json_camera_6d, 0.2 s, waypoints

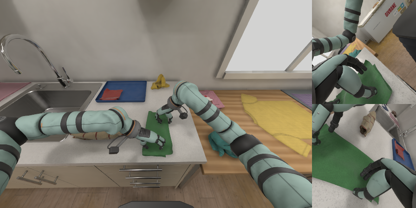R 45 90 527, 17 75 64, -95 -5 31, 31, tips 12 18 104, 18 61 105, 4 61 105. L -10 177 431, 17 72 67, -98 10 14, 45, tips 13 -11 104, 18 -68 105, 4 -68 105. Base. Head 0 35. Camera 1365, 0 -73 -68
{"right": {"position": [0.045, 0.090, 0.527], "rotation": [-0.261, 0.658, -0.706, -0.951, -0.049, 0.306], "gripper": 0.031, "thumb": [0.012, 0.018, 0.104], "index": [0.018, 0.061, 0.105], "middle": [0.004, 0.061, 0.105]}, "left": {"position": [-0.010, 0.177, 0.431], "rotation": [-0.035, 0.685, -0.728, -0.984, 0.103, 0.145], "gripper": 0.045, "thumb": [0.013, -0.011, 0.104], "index": [0.018, -0.068, 0.105], "middle": [0.004, -0.068, 0.105]}, "base": [0.000, 0.000, 0.000], "head": [0.000, 0.611]}

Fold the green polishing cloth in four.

{"right": {"position": [0.048, 0.078, 0.534], "rotation": [-0.219, 0.663, -0.716, -0.968, -0.053, 0.247], "gripper": 0.031, "thumb": [0.013, 0.017, 0.104], "index": [0.018, 0.061, 0.105], "middle": [0.004, 0.061, 0.105]}, "left": {"position": [0.003, 0.174, 0.429], "rotation": [-0.036, 0.696, -0.718, -0.991, 0.070, 0.117], "gripper": 0.040, "thumb": [0.013, -0.013, 0.104], "index": [0.018, -0.066, 0.105], "middle": [0.004, -0.066, 0.105]}, "base": [0.000, 0.000, 0.000], "head": [0.001, 0.611]}
